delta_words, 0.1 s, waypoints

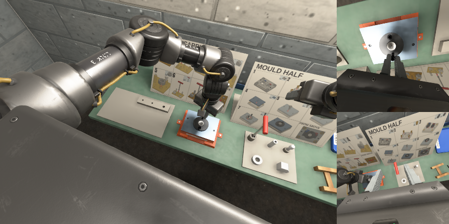R 374 366 265, 21 82 53, 93 0 -37, 60. L 161 634 376, 0 100 0, -72 0 69, 12. Base. Head 25 58. Camera 729, 0 85 53, 100 0 0

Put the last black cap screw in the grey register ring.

R left 1 tipaway 0 L up 1 tipaway 0 close 11 B500500500 E499500
